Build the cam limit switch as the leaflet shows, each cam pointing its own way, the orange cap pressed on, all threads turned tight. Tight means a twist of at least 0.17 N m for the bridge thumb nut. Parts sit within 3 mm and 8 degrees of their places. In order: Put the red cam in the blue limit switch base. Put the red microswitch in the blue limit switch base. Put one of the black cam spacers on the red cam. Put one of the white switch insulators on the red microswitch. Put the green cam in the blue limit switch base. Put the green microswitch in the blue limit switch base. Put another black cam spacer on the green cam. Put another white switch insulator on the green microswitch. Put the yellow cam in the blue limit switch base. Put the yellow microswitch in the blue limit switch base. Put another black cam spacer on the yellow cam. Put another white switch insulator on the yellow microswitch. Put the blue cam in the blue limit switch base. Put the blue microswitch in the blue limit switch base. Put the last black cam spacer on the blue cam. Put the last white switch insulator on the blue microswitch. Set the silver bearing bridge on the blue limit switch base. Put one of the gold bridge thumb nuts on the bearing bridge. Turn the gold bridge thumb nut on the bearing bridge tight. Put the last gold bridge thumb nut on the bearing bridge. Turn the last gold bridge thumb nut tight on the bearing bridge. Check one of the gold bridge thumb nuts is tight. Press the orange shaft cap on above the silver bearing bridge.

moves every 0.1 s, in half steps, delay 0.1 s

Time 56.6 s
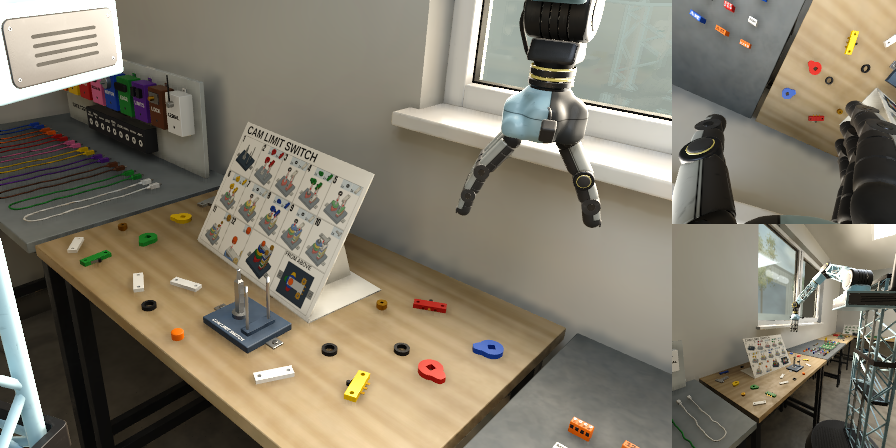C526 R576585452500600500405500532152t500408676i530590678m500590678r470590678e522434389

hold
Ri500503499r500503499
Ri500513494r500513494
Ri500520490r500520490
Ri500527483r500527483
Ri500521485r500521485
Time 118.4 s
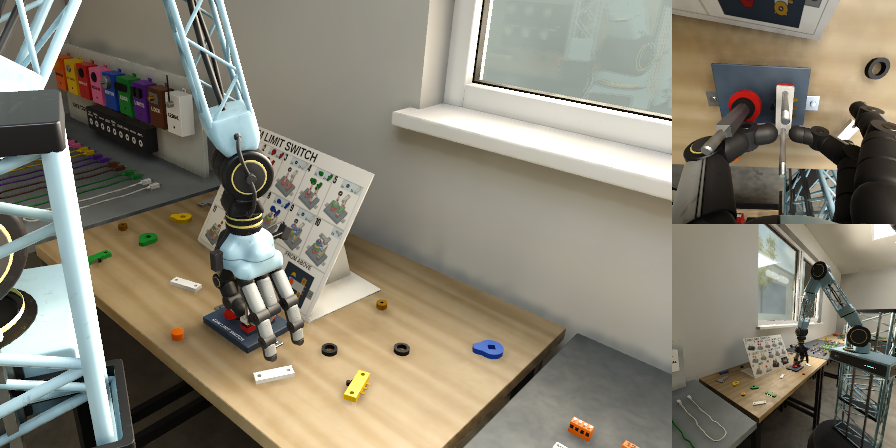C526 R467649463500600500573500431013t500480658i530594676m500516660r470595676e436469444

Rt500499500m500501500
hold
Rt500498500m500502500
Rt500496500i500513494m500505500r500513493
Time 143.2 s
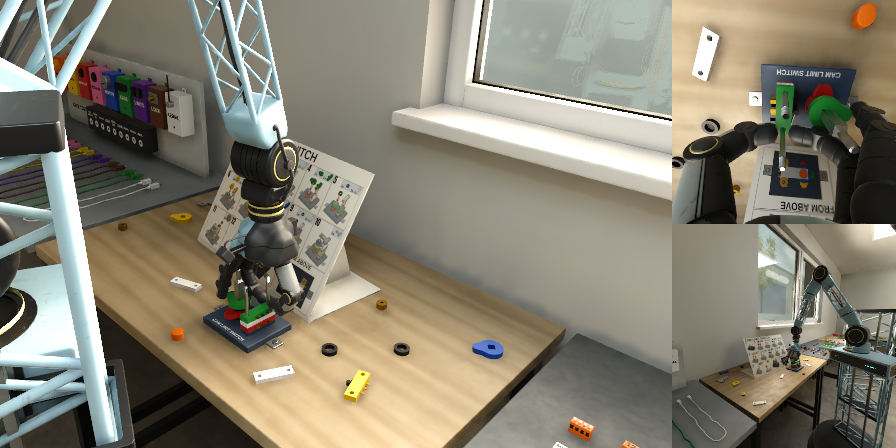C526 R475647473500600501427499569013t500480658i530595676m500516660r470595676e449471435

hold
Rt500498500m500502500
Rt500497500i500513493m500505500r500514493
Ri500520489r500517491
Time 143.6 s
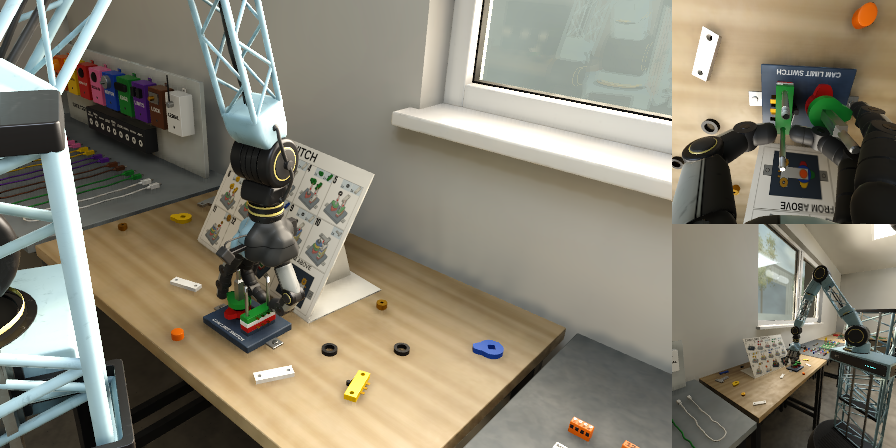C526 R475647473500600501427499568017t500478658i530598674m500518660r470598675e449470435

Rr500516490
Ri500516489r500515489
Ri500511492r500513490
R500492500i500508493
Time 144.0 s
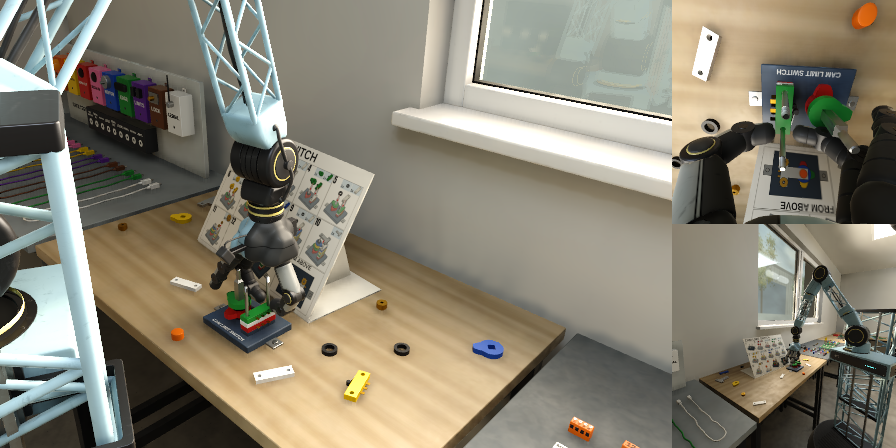C526 R475647473500600501427499568021t500477658i530621661m500521660r470619661e449470435

R500480500r500505496
R498458500i500501499
R498436498i500503497
R500420500i500503497
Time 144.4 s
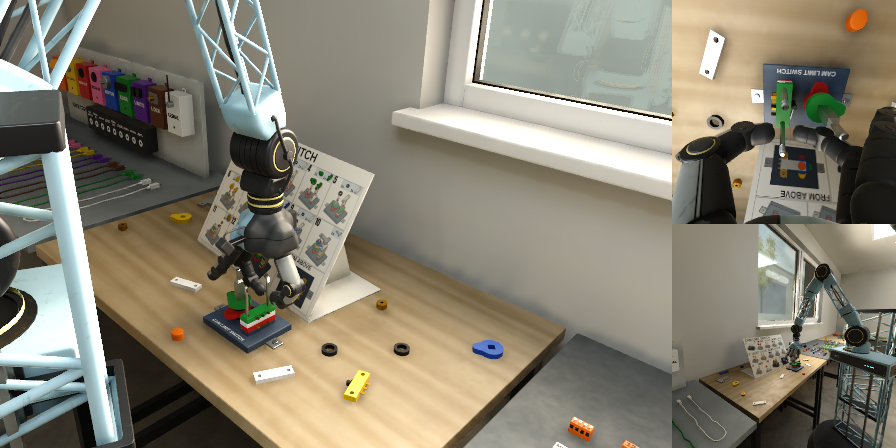C526 R475639473500600501427500568021t500477658i530621661m500521660r470624657e445466430

R500416500i500505496
R509430484498512500500t500496500i500503497m500504500
R520454457498536500500
R538484424500562500500i500505496
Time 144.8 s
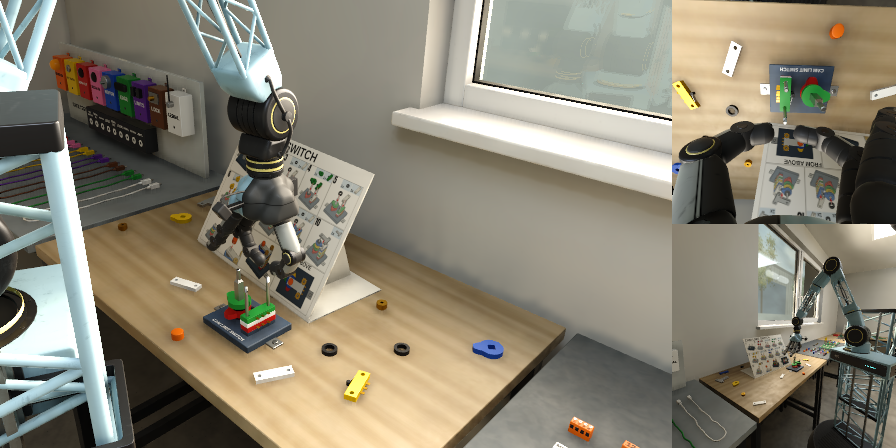C526 R477625469501600500434500575026t500474658i530620661m500524660r470624657e435459420

R549510400500582502500i500505496
R555526391500592502500
R557532393498596500500
R556536419498598500500
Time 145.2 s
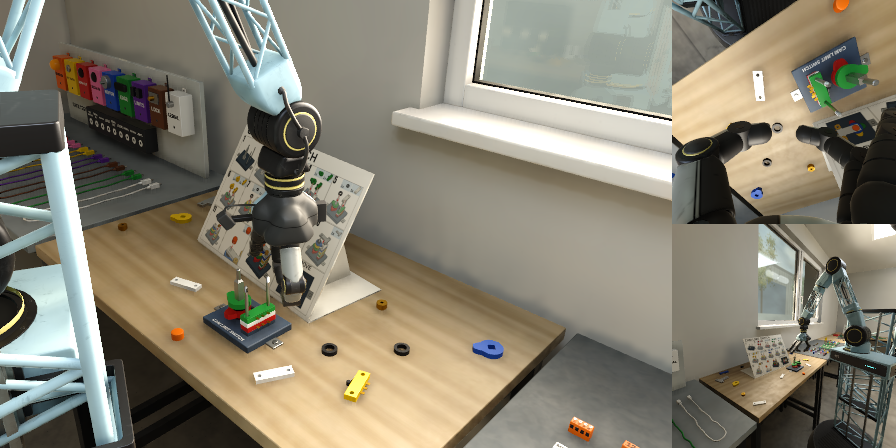C526 R488629449500600501489499599029t500473657i530624658m500525660r470624657e439459416

R554544457498598500500i500501499
R552554499498596500500
R548560532498594500500
R542558550500586498500
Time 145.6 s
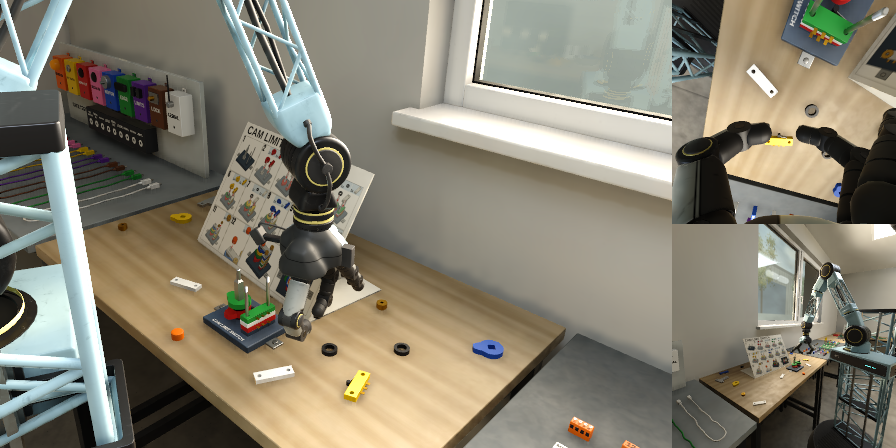C526 R497637444499600500547500588029t500473658i530625657m500525660r470624657e446464422

R533550556500572498500
R526538547500552498500
R516526535500534498500
R509514520500518498500
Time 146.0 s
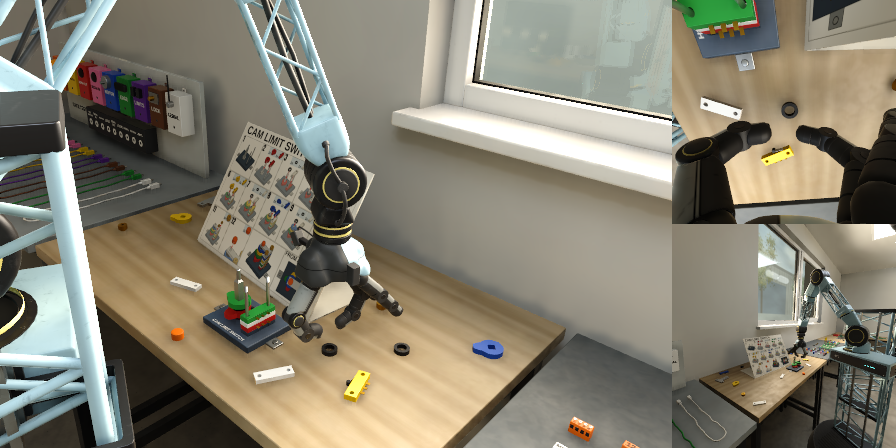C526 R504647455500600500583500555029t500472658i530625657m500525660r470624657e453475439

R502504508500508500500
R500500502
R500500500
hold
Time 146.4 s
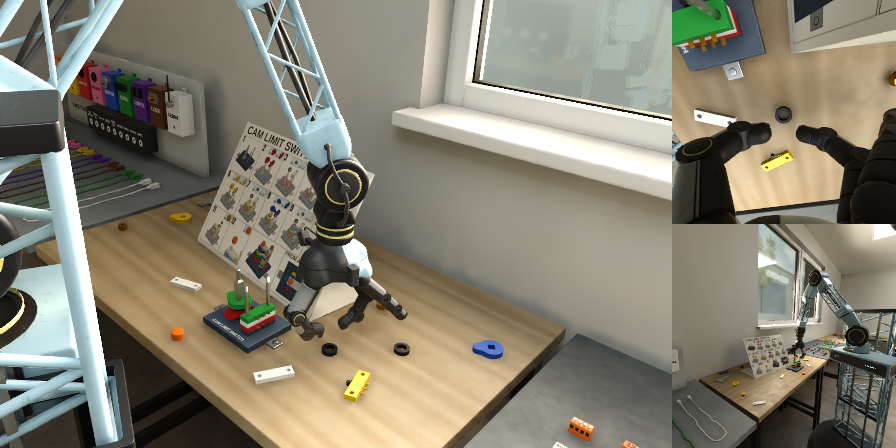C526 R504648456500600500585500552029t500472658i530625657m500525660r470624657e453475440

hold
hold
R500512500
R498526502
R498540502
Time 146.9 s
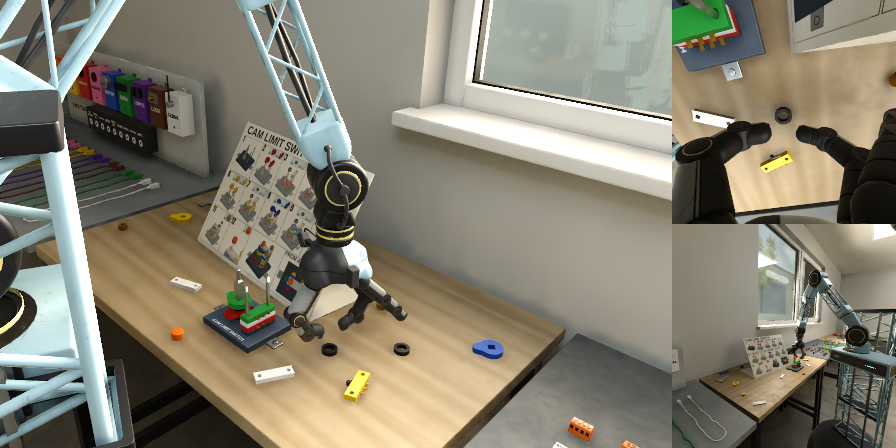C526 R504650456500600500585500552029t500472658i530625657m500525660r470624657e455477441

R498542504
R498534502
R500522500t500502500m500498500
R500512498t500505500m500495500
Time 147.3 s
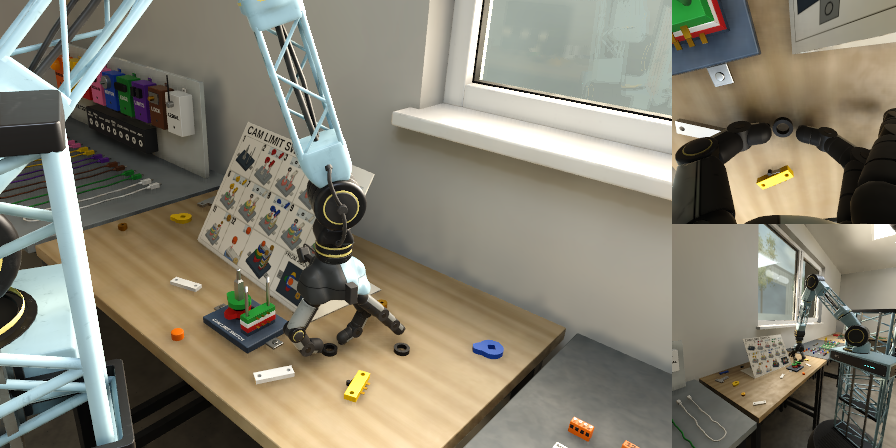C526 R504657457500600499585501553029t500473658i530625657m500525660r470624657e460481444

R500506500
Rt500504500m500495500
Rt500499500m500499500
Rt500499500i500498501m500497499r500499501
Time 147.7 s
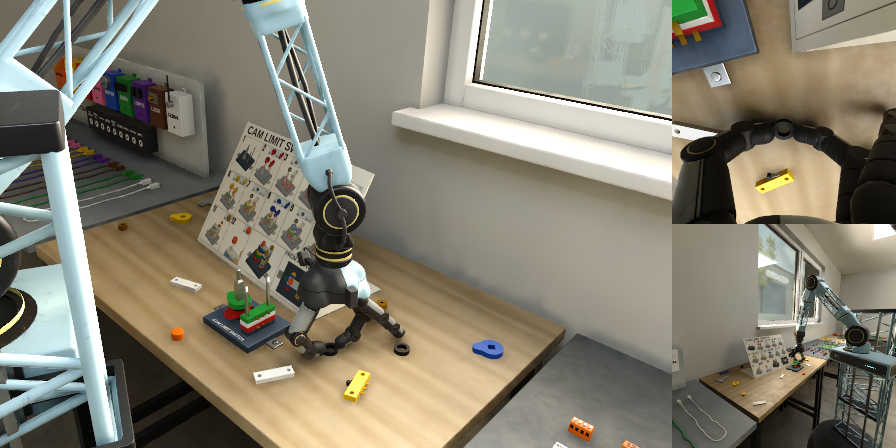C526 R504658457500600500585500552021t500476658i530625657m500521660r470624657e461482444

Rt500501499i500495504m500495498r500495504
Ri500493506m500496498r500493506
Rt500503499i500493506m500496499r500492506
Rt500503499i500492506r500492506
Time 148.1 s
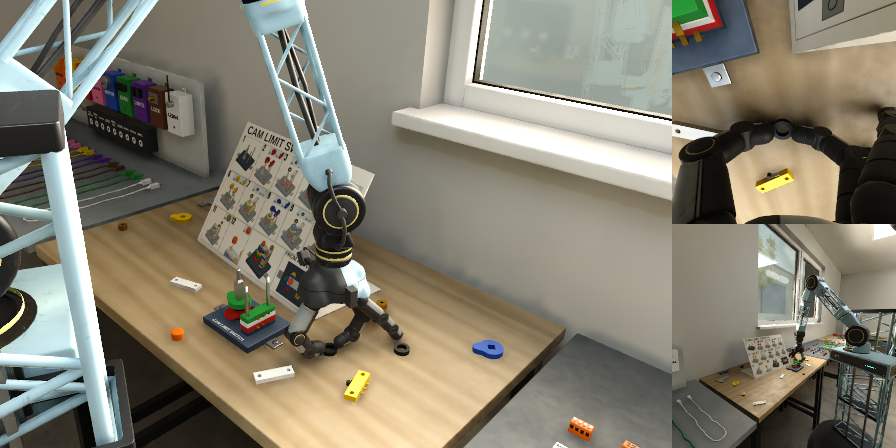C526 R504658457500600500585500552019t500476657i530618662m500519659r470618663e461482444

Ri500492506r500493505
Rt500504499i500492505m500496499r500492505
R498496500500500500500i500493505
R498486498i500493504m500495498r500493505
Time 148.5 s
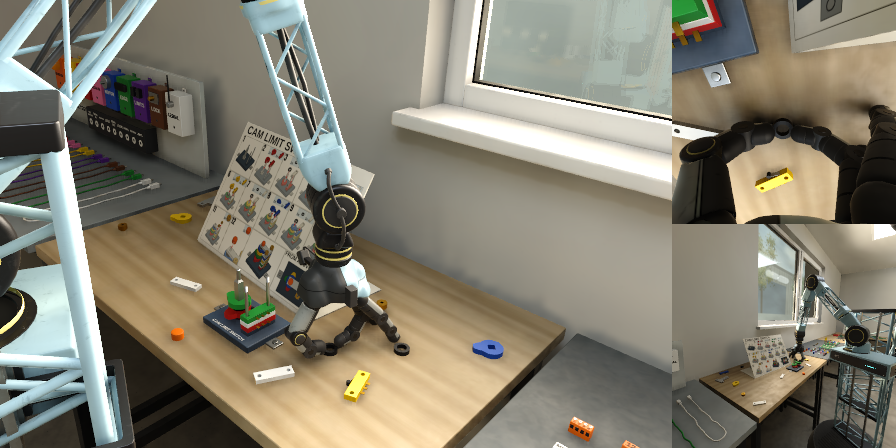C526 R504657457501600500585499552018t500477658i530612667m500519660r470611667e460481443

R494470500500504502500t500504498i500492505m500494497r500493505
R488452505500510502500t500505498i500492504m500493497r500492505
R475440513500522500500i500492505
R457436520500538500500i500492504r500495502
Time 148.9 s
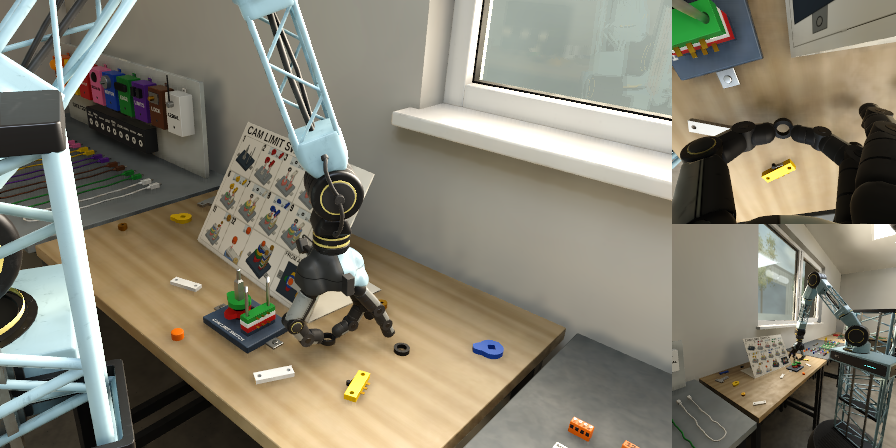C526 R501649458500600500589500546018t500477658i530602673m500519660r470602673e452475442

R445436527500548500500i500494503r500496502
R441434529498552502500r500495502e412458494
R439434529498554502500e421458476
R441438529500554500500i500498501r500496502e432460467
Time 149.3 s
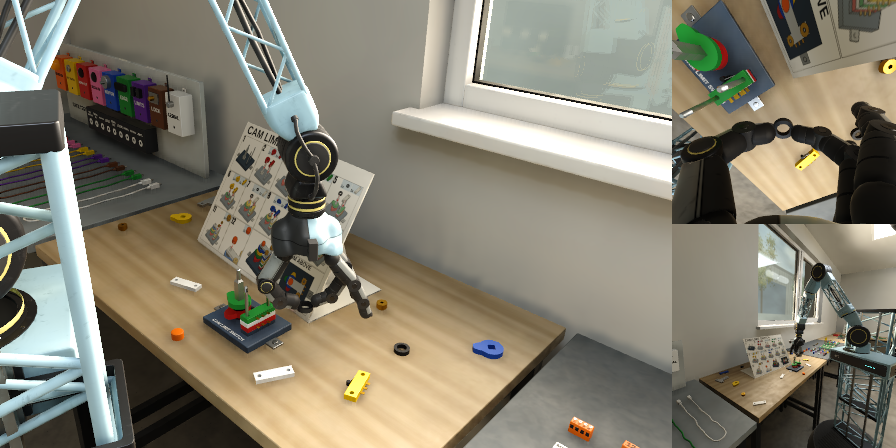C526 R490636463500600500599500512018t500477658i530596676m500519660r470597675e435467440

R441446529500554500500e435464469
R441450529500554502500e435472475
R438460531500556502500e435480487
R434474533500560502500e438486499
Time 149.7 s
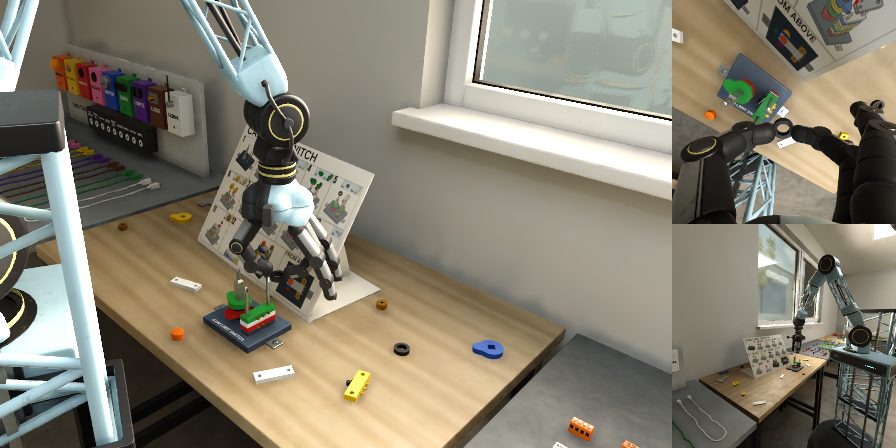C526 R478625469500600501597500474018t500477658i530595676m500519660r470595676e421460434

R430488533498562502500e444492507
R436500533498558500500
R445510529500550500500
R461518518500534500500
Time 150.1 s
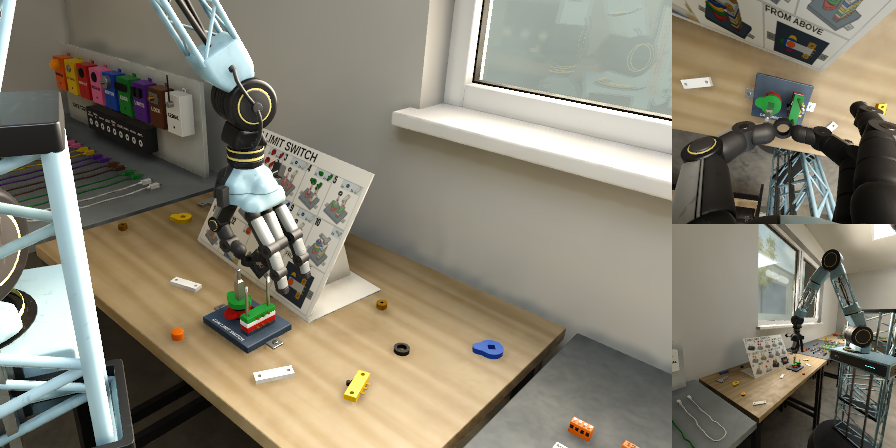C526 R465625475501600500579499439018t500477658i530595676m500519660r470595677e411460437

R480518509500520502500
R492510504
R498504502500502500500
hold
